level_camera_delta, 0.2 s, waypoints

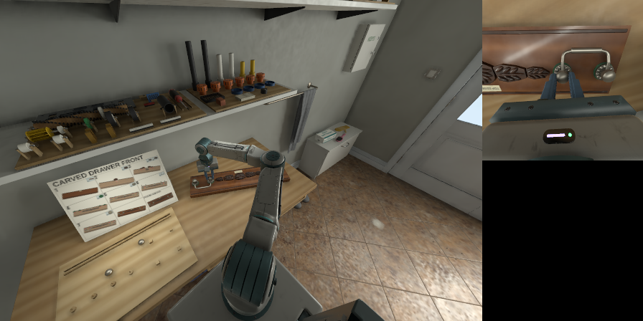R -185 703 642, 0 100 -1, -96 -1 -28, 23. Base. Camera 765, 0 67 75, 100 0 0

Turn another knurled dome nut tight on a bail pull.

R499500500500556499487 B500500500
